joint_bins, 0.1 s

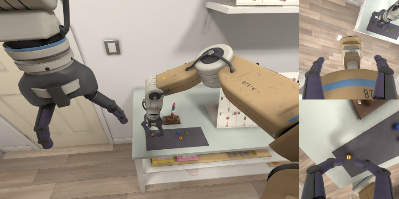R joints 93 14 -125 79 -56 8 -60, 428 -196 27, 0 0 -100, -80 -61 0, 21, tips 0 -19 130, 0 18 131. L joints 143 -4 -96 91 -77 52 -81, 283 23 384, 0 0 -100, 0 -100 0, 126, tips 0 75 146, 0 -74 147. Torso joints 550. Base. Camera 95 -34 606, 68 -29 -67, -40 -92 0

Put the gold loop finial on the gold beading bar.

125 127 127 124 130 127 126 43 128 128 128 128 128 128 128 128 128 128 128 128 128 255 128 128 128 128 128 128 128 128 128 128
